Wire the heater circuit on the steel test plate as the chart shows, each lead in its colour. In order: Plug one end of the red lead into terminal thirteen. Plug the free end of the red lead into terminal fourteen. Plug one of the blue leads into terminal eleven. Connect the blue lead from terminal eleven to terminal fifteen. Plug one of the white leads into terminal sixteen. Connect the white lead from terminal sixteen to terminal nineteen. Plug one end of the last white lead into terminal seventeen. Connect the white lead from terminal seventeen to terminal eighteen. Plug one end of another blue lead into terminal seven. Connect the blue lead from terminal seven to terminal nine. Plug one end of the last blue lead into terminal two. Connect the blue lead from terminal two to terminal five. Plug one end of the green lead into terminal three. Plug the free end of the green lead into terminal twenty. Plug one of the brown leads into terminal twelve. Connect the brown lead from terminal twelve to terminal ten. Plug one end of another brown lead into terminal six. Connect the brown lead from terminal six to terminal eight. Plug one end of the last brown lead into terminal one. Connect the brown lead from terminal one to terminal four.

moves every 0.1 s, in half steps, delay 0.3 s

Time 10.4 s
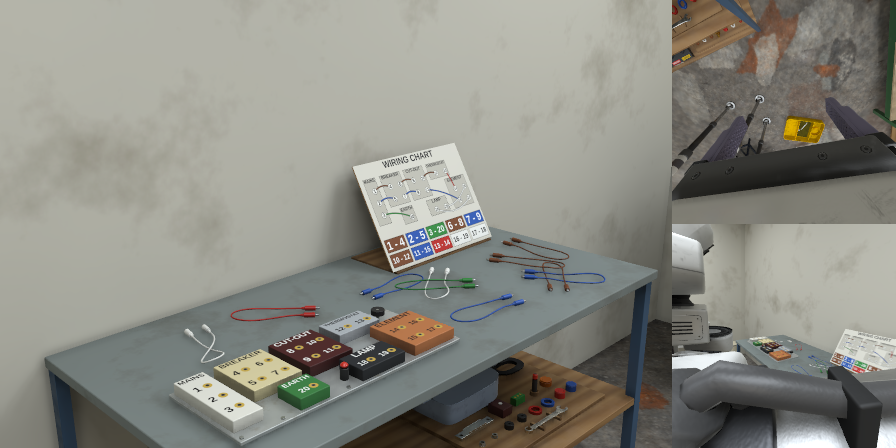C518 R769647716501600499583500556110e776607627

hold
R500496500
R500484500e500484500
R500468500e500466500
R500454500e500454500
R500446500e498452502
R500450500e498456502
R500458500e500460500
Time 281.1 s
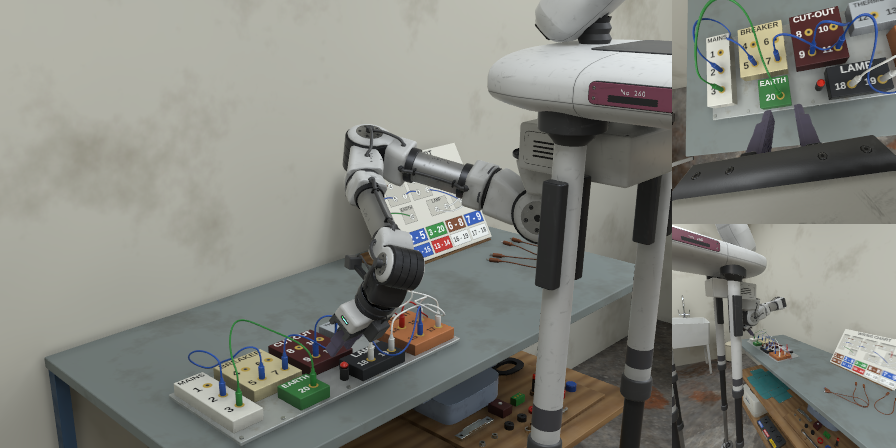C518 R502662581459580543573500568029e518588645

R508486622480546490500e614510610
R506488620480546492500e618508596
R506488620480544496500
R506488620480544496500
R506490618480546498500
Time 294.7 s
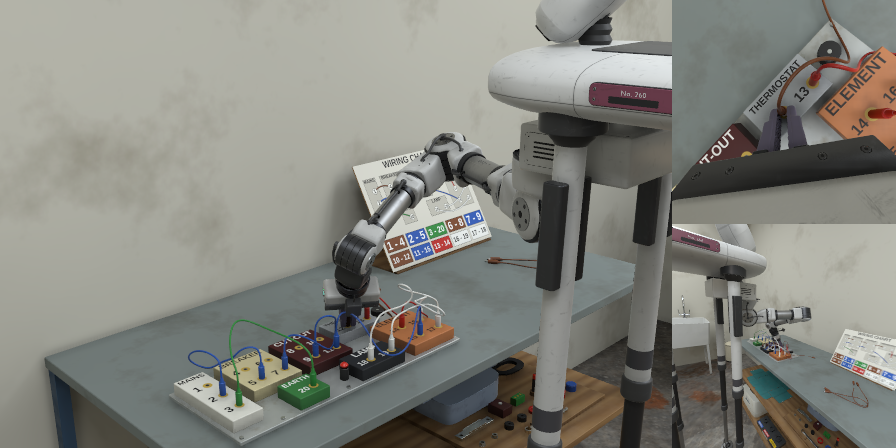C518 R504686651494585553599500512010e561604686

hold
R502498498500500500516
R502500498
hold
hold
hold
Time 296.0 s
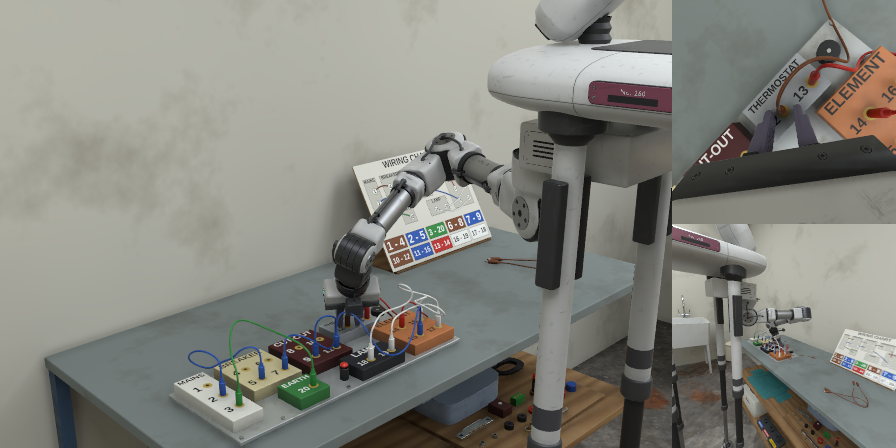C518 R505686650495585552599499512026e561604686

R503402454496490500500e500454494
R498404472490478500500e530454503
R490426508482464496500
R481450538476452494500
R479468558474448490500
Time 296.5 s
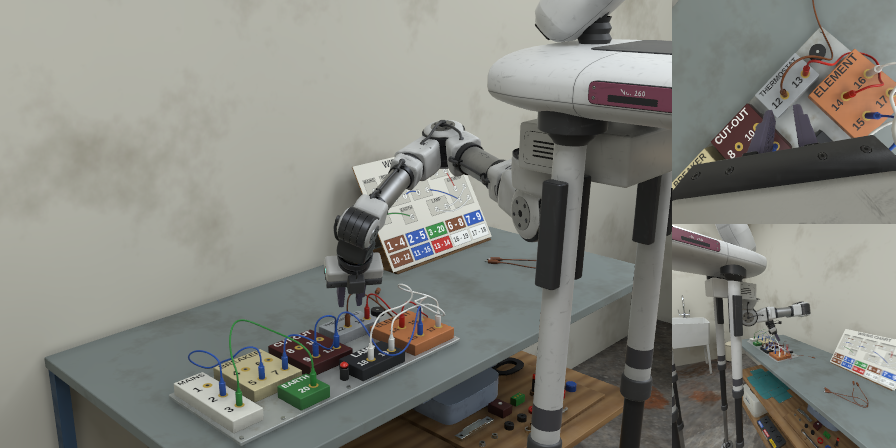C518 R506666640492586550598499517026e561593684

R479478560476446488500
R479486560478444486500
R479494558478444484500e544524509
R479502556480444482500
R481508552482444480500
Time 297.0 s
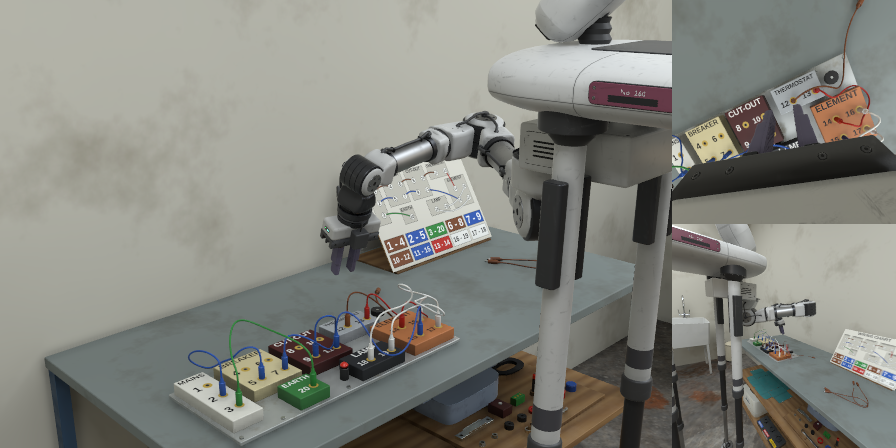C518 R501655650484596524582499558026e585596690

R481516548486444478500
R483524548488444476500
R483530546490444474500
R483532544492444474500e442506491
R483534544496444472500
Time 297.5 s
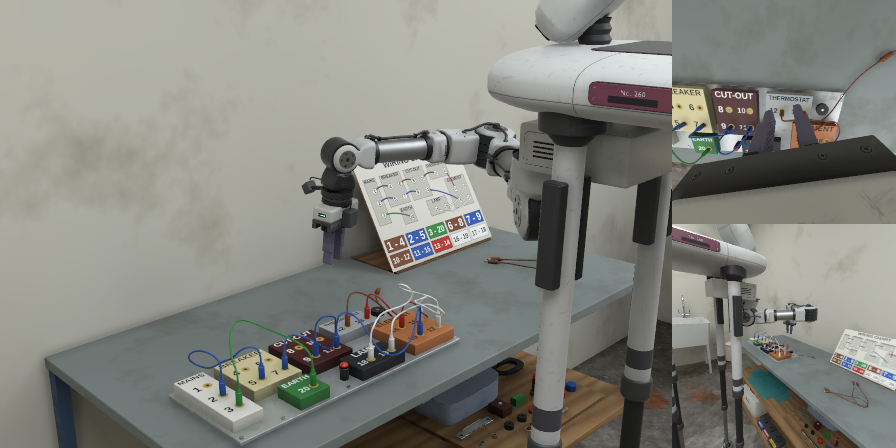C518 R495656664496600502543500590026e583603691

R485536544500444472500
R493536544502444472500
R503532544504444472500e454498485
R519524542506444474500e466466485
R533518543510444474500e484458490
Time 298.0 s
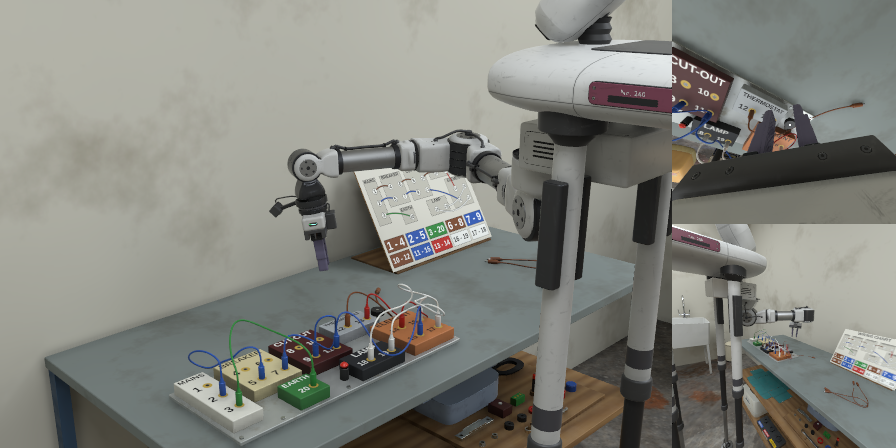C518 R491665676521598501494500600026e567605688

R551512545512444476500e512468500
R565506543514446478500e534476509
R581500543516448480500e552466511
R591496542516450480500e566460511
R597502540518452482500e574460509
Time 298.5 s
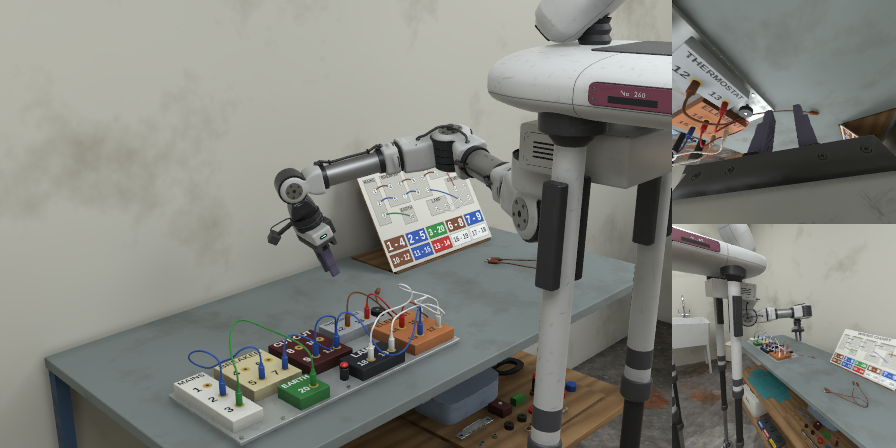C518 R499670687538589524446500584026e566598687

R597514538518454486500e580466507
R585534533518460488500e564482505
R568550527514468490500e544498505
R540556515508480494500
R518548506504492498500
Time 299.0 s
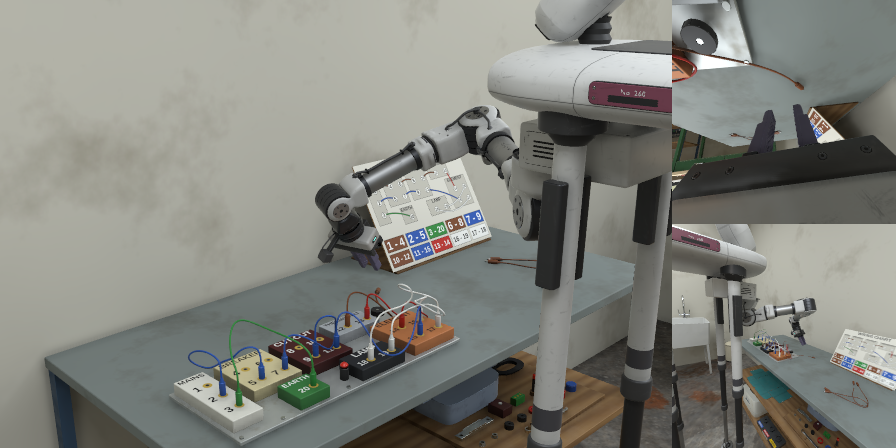C518 R524672698534577554415500553026e585589689

R504530500
hold
hold
hold
R494504516500494500500
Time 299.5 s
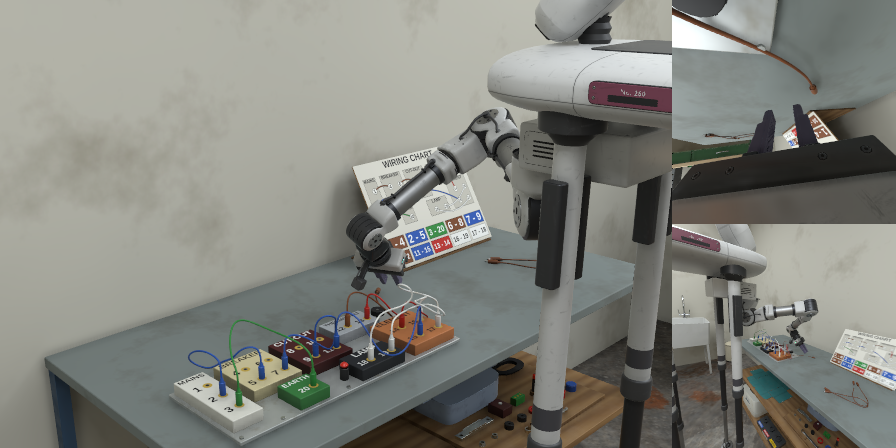C518 R531683701529573562409500542026e587593690

R485508536500486500500
R479514554500478500500
R473520564500474500500
R473528562500474500500
R477532550500478500500
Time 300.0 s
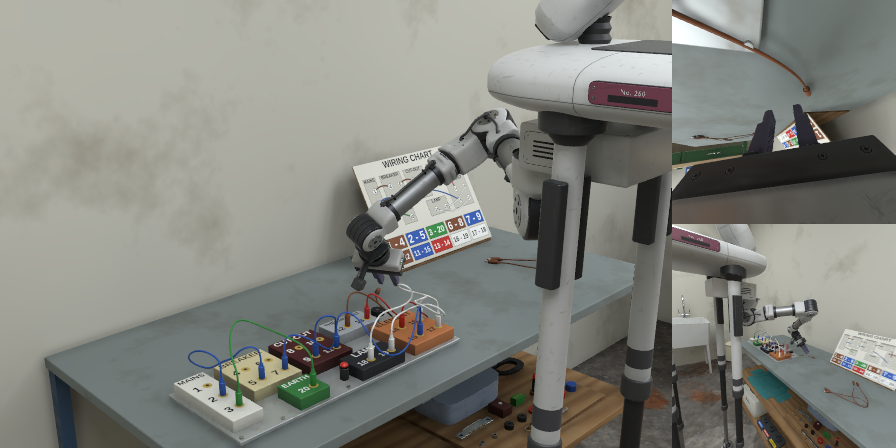C518 R529685708524573564406500534026e588593690

R488534528e496512502
R496532508500496502500e492516502
R498526500
R500520500
R500512500
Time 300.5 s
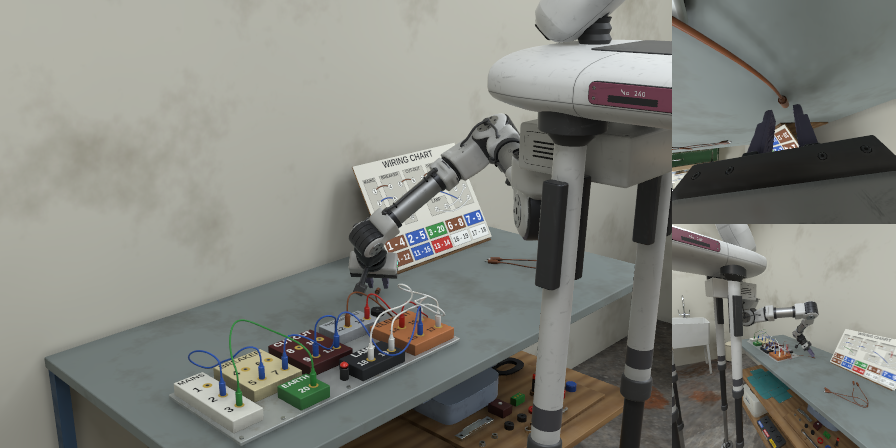C518 R524693718514573567402500520026e588597691

hold
hold
R500506498
R500510498
hold
hold
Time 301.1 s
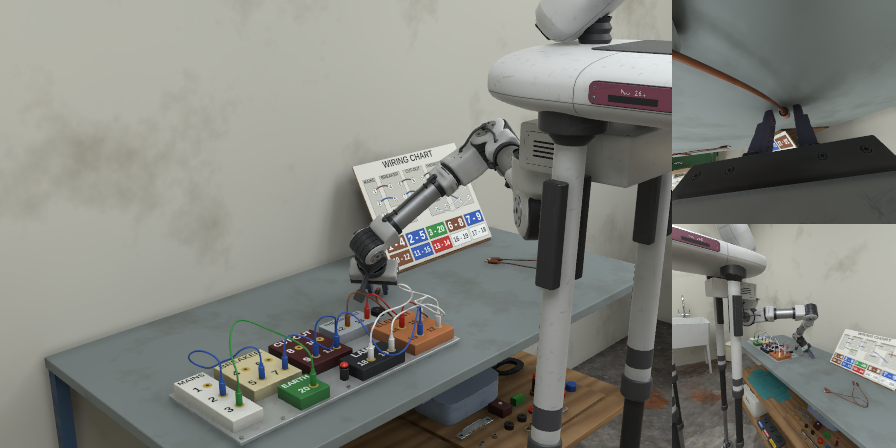C518 R524695718514573567402500520026e588599691

R500508498498500500474
R500504498
hold
hold
hold
R502504500
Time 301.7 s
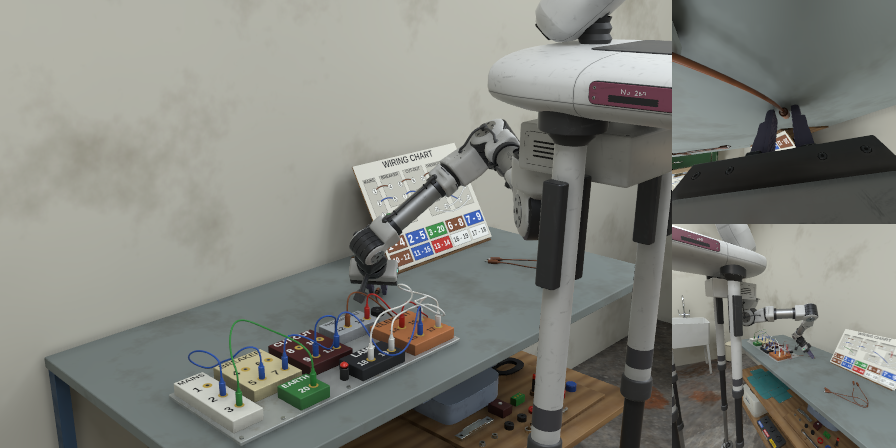C518 R524695718514572568402500520011e588599691

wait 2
R502482500
R500458496496500500500
R482438474490498502500
R463434445480496504500
R445438421470496505500e492464492
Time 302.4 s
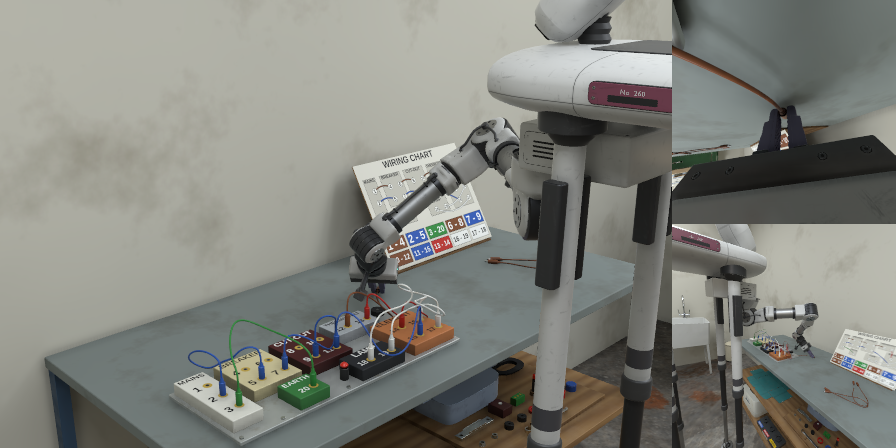C518 R524691718513573567402500520010e589596691

R436448405464496505500e484476494
R430452397462494505500e478486496
R430454397458492507500e478500498
R430454397456494507500e476506500
R432456397454494505500e468514499
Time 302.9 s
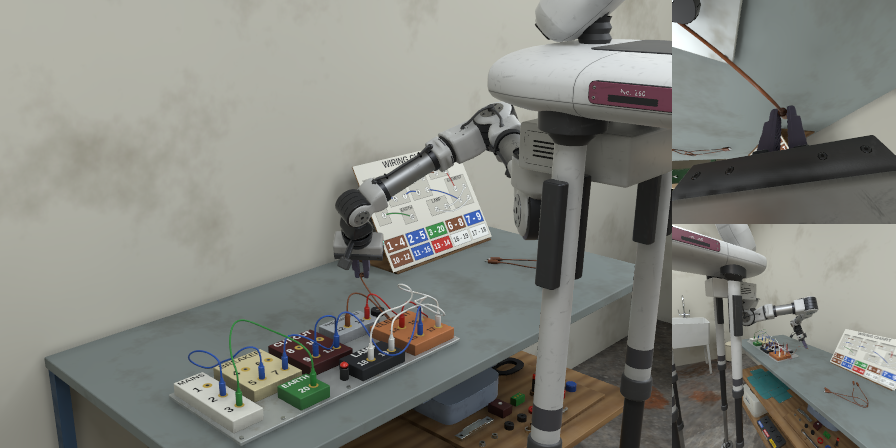C518 R510676697508589546401500516010e587589689

R432458399452492505500e468526501
R432458401450492505500e464532501
R434458401450492505500e456538499
R438458403448492505500e454540497
R452458405446492505500
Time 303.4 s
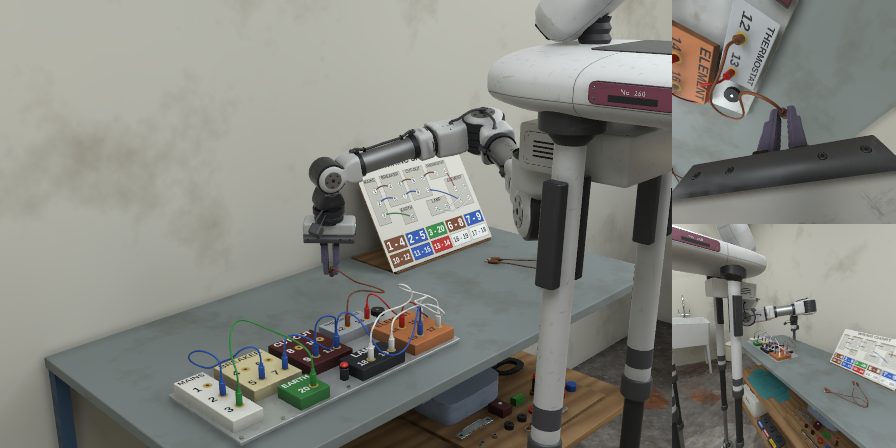C518 R492665669501600505400501509010e579593689

R470456411442492503500
R499458420440492503500
R525472432440492501500e524568510
R535524449450492501500
R531578463462494499500
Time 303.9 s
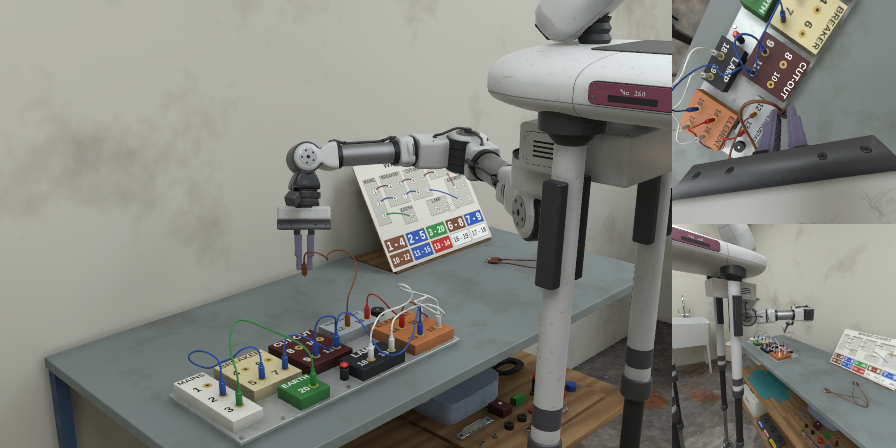C518 R482653645500590457400500501010e572607689

R520608476476496500500e520590494
R510608488490498500500e512564492
R504586496498500500500e504544492
R502560500e502530494
R500530502
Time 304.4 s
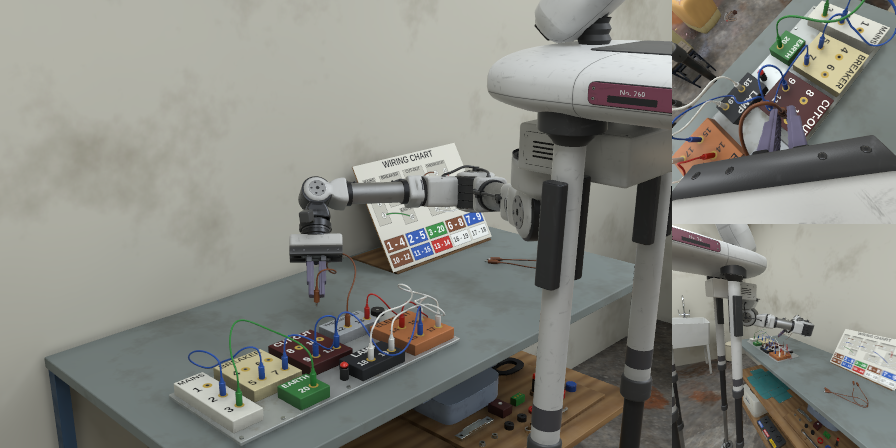C518 R489671636503573432400500496010e578628689

R500512500
hold
hold
hold
hold
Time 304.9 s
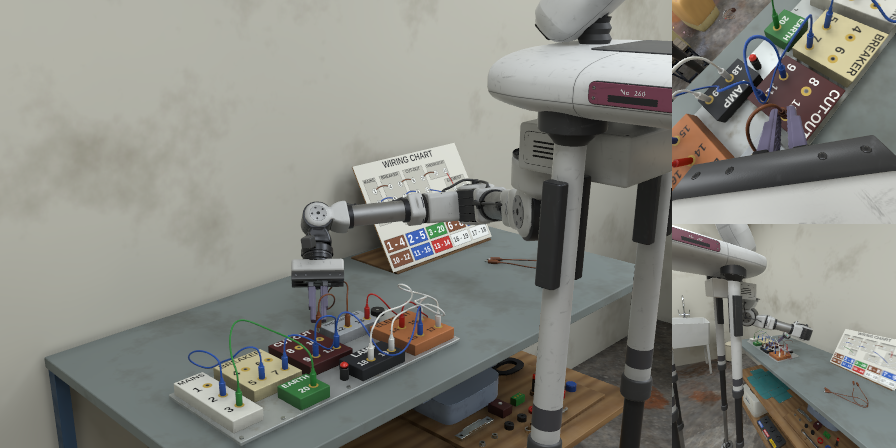C518 R489679636502573432400500497010e578632688

R502508496500500498500
R502516492502500498500
R502518492502500498500
R500516496
R500518500
R500520500
R500524500502500500500
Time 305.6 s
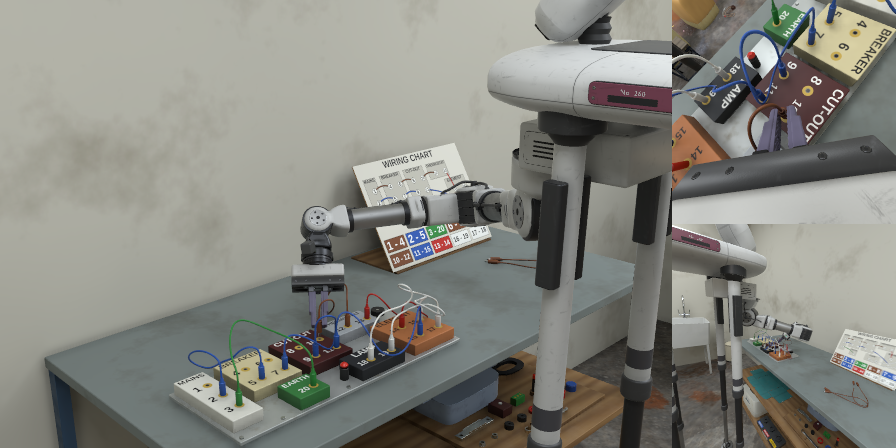C518 R489682635503574432400501497010e577634688

R500530498504500500500
R500528498e498500500
Re496498500
R500514500
R500510500502500500500
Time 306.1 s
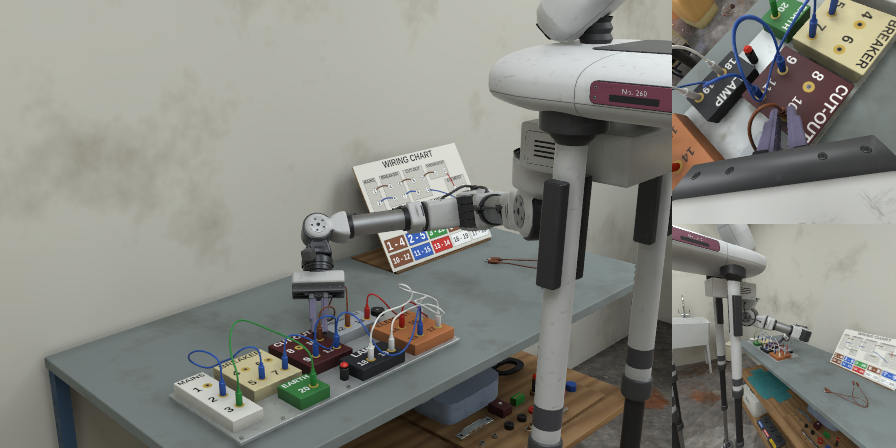C518 R489685635503573432400501497010e577635687

R500502500
R500498500500500500500
R500496500
hold
hold
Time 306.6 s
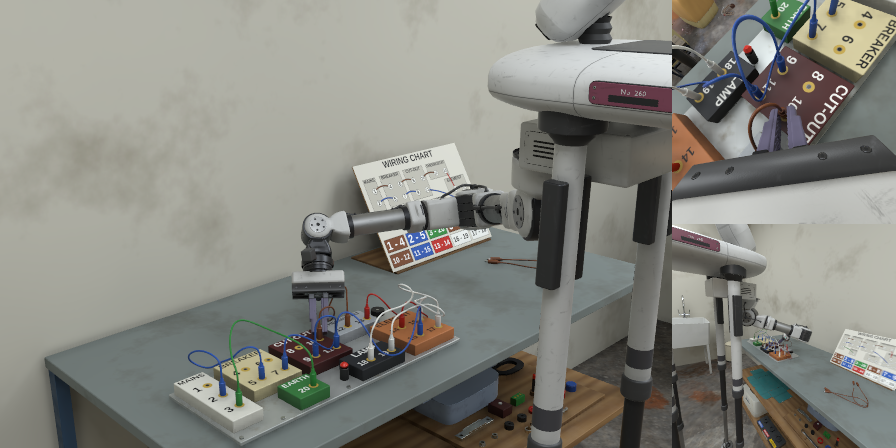C518 R489685635503574432400501496010e577635687

R500498502500500500516
R500500502
hold
hold
hold
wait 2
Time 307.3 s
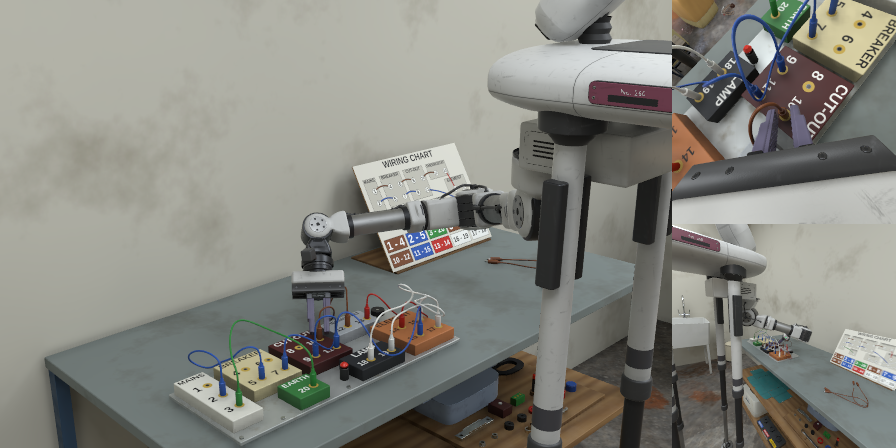C518 R489685635503574432400501497026e577635687

R500484514500500500494
R499464532
R499442556e504464510
R499426572e504452512
R499410584e500448510
R500406590e498446508
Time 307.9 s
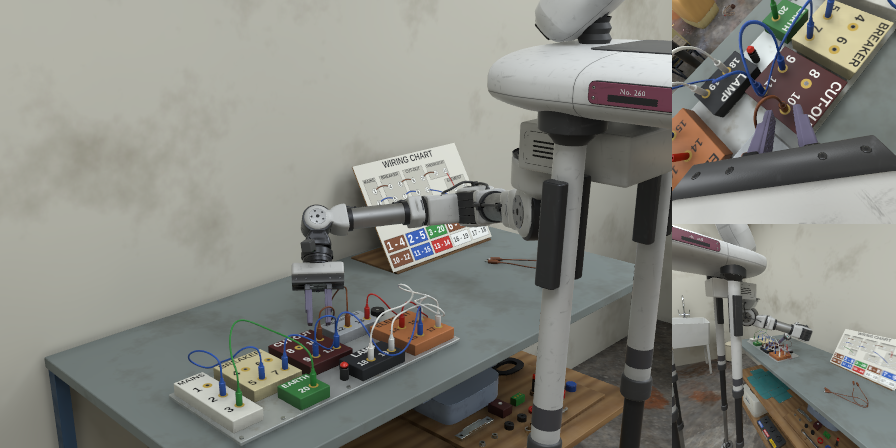C518 R489678641503574432400501496020e578631688

R508410594500502500500e504446508
R520422594504508500500e518454508
R550452593510518500500e560466511
R578484589514526500500e602480510
R597510584516532498500e624488504
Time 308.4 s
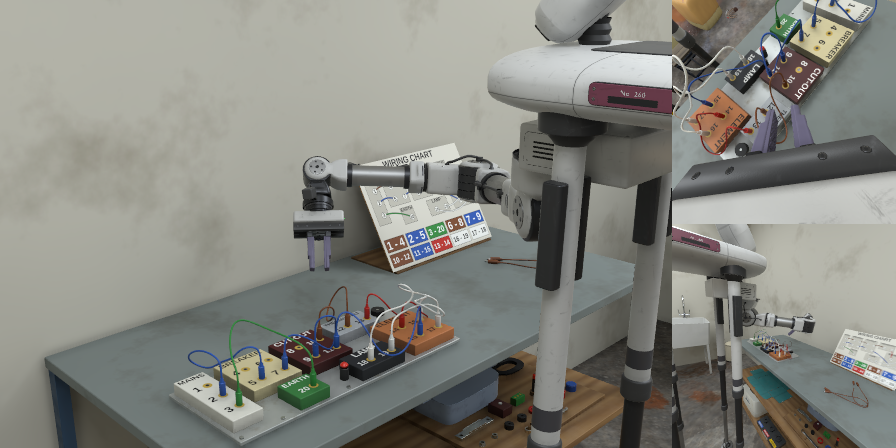C518 R491655665501574433400501499020e580618691

R601518580516534496500e622488496
R601522578518534494500e616488488
R603522576518534494500e612492480
R603522576518534494500e606490474
R603522578516534492500e596488472
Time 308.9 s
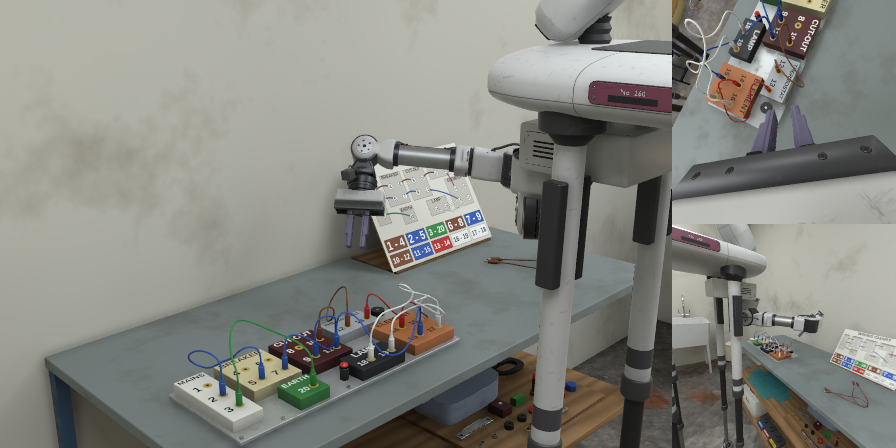C518 R514656687486583447404501527020e609613691

R605524578516534490500e585486469
R605524578516534490500e579490467
R605522578516536488500e571490465
R605524578514536488500e557488469
R605524578514536486500e549482471
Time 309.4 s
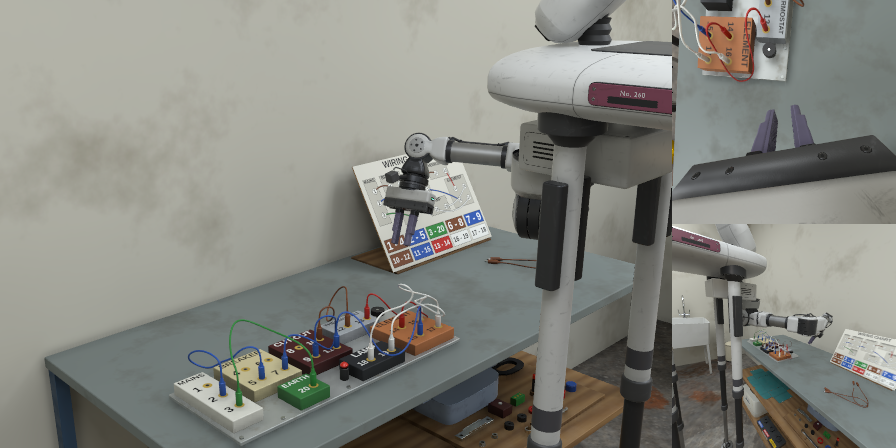C518 R542662708478591466417500556020e634611683

R605524578512536486500e542488473
R605520578512534486500e534490477
R607524578510534484500e524492482
R605524580510536482500e516488486
R605520580510536482500e510490490
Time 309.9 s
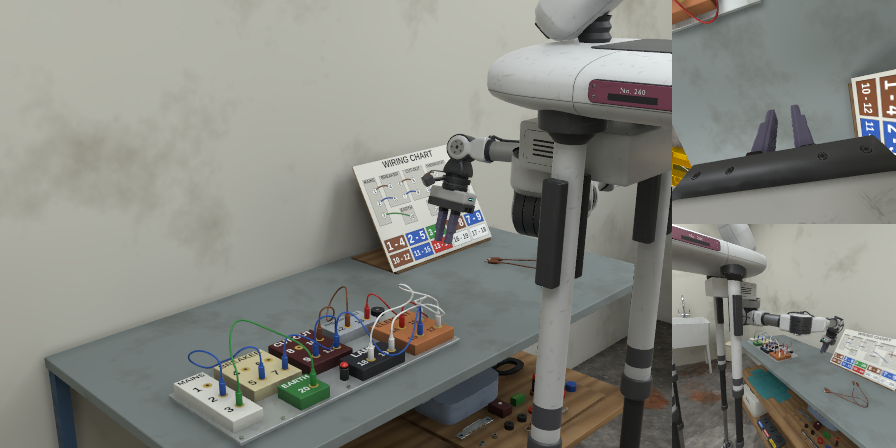C518 R569668728480597485440500580020e647608675

R607518578508536482500e500494500
R607516578506536482500e492494506
R605518578506536480500e482496514
R603518578504536480500e472504520
R597520572502534482500e462508527
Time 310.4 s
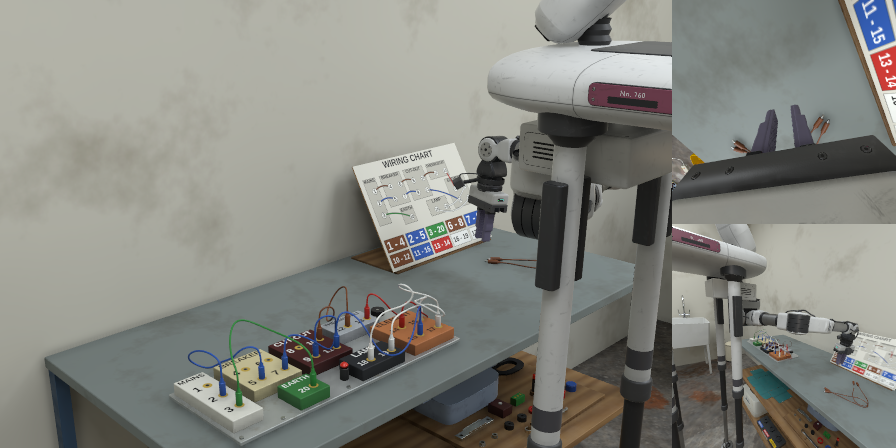C518 R597673750493600497469501595020e648606674

R587524563502530484500e457516529
R563526547502520488500e462516525
R539528531502512490500
R516518516502506494500
R504506506500502498500
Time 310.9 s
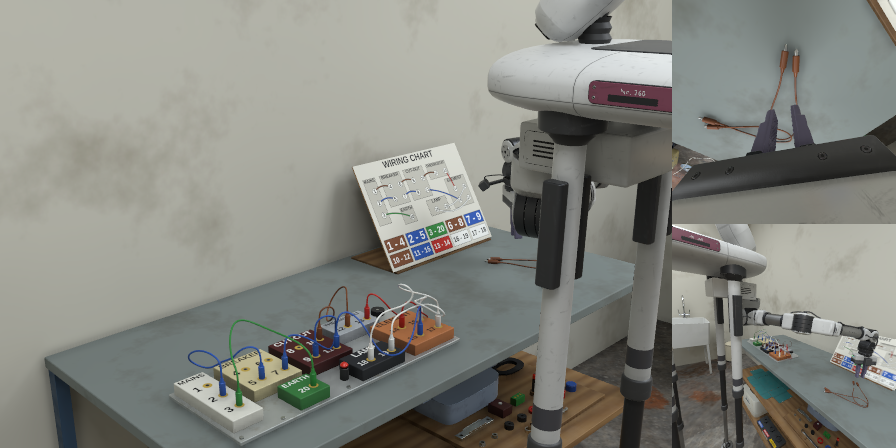C518 R621678767507600499496501600020e639609680

R500500500
hold
hold
hold
R502518502500502500500
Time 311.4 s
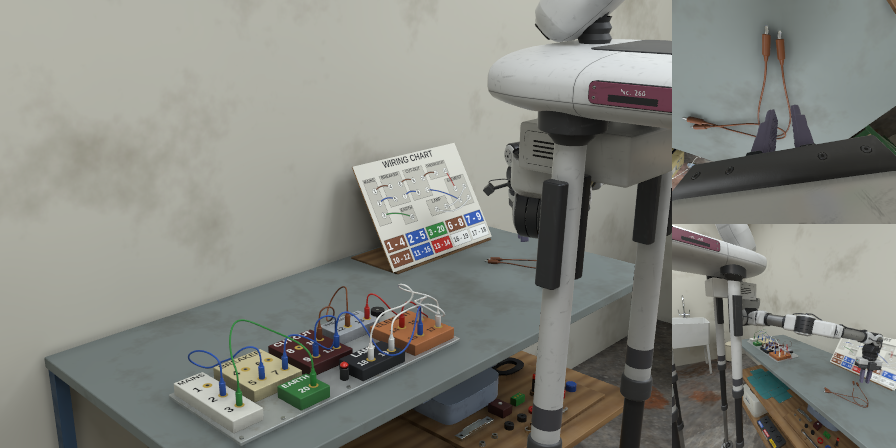C518 R623680769509600500499500600020e637610682

R504536504
R504546504500502500500
R504544504500502500500
R504540504500502500500
R504536504500502500500
R502532502
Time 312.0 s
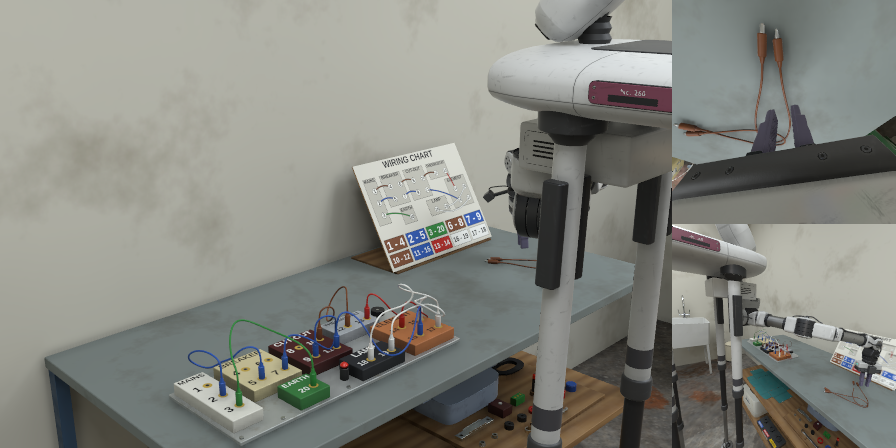C518 R624687770509600499500500600020e635615683

R500528500
R500524500
R500520500
hold
hold
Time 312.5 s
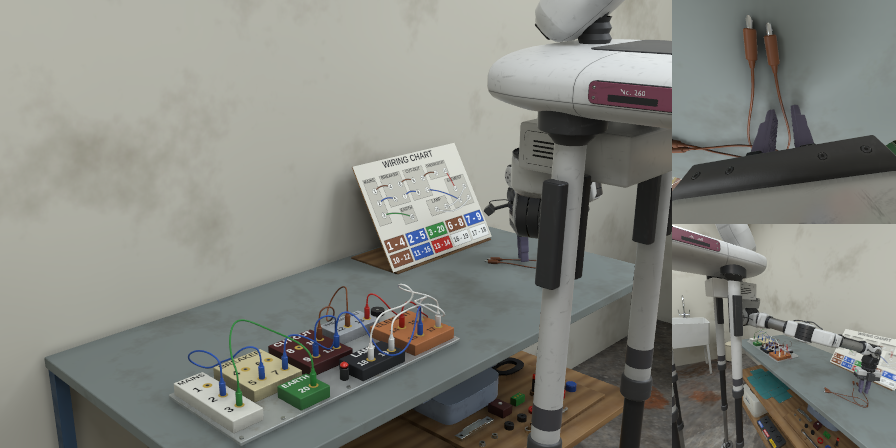C518 R624696771509600499501501600020e632620683

R502510500500500500480
R502504500
R502502500
hold
hold
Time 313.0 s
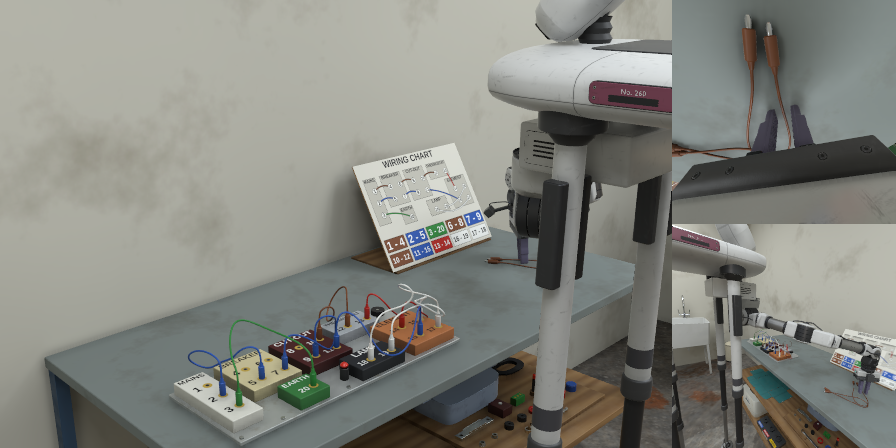C518 R624696771508600500501500600020e633620683

R500502498
hold
hold
R500480498e502482504
R500454498
R500418490500498500500
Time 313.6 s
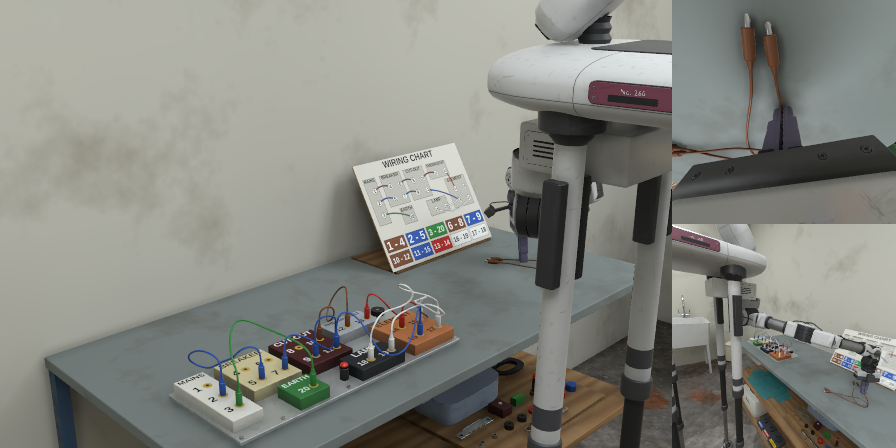C518 R624696771508600500501500600002e633620683

R498398478500496500500
R499382468500494500500e549426471
R499374462498492502500e543422469
R501372458498492502500e539422465
R499372458500492500500e533426465
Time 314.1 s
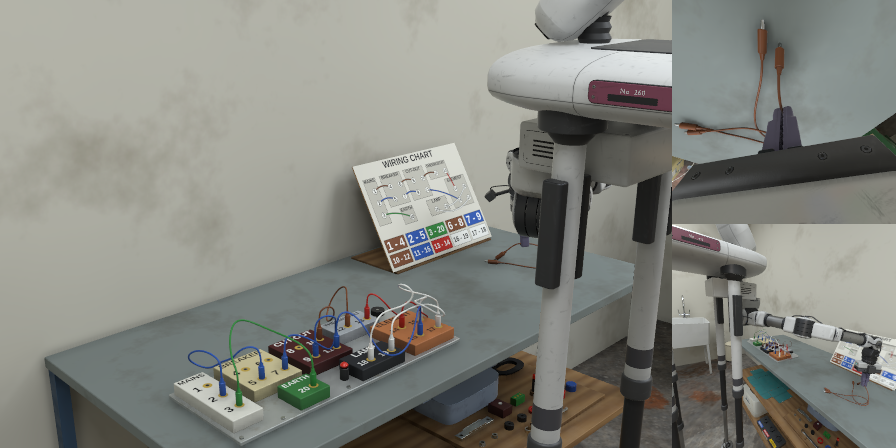C518 R624678768509600500499500600002e642607679

R499372458500492500500e527430464
R499372456498492500500e519432464
R499372456498492500500e513434466
R499372458500492502500e509436466
R499372458500492502500e505440468
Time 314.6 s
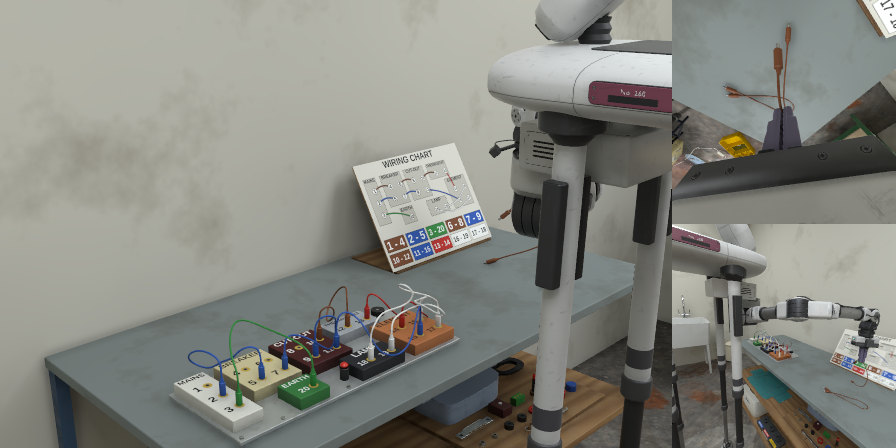C518 R624645756509600501492500600002e650588669

R499376456498490500500e504464476
R499384460498492500500e504482486
R501396464498494500500e500490494
R502418472500496500500e498492496
R500446480500496500500e498496500
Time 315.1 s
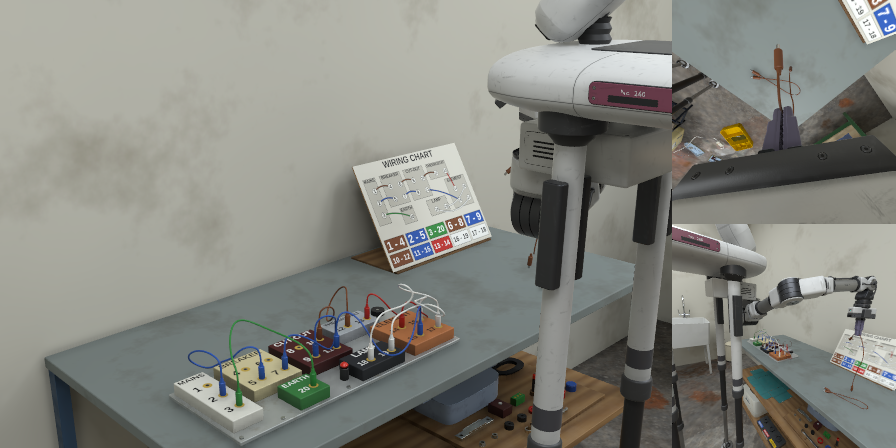C518 R623612745509600501484500599002e652576662

R500472492e498500502
hold
R500502500
hold
hold
